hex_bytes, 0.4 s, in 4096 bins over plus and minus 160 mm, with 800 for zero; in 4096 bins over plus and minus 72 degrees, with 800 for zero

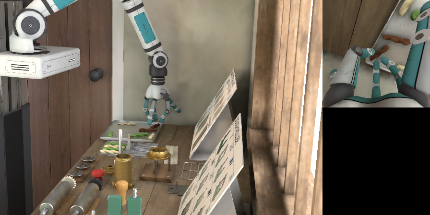R -3 557 2090, 1 100 2, -84 0 55, 25, tips 0 -21 146, 113 -37 129, 12 16 146, -12 16 147, -112 -36 130. Base. Camera 1423, 1 24 97, 100 -2 0

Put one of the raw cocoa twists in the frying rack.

8008AF8CC7FC815804D7E800800800800800800800800800800800800800800800800800800
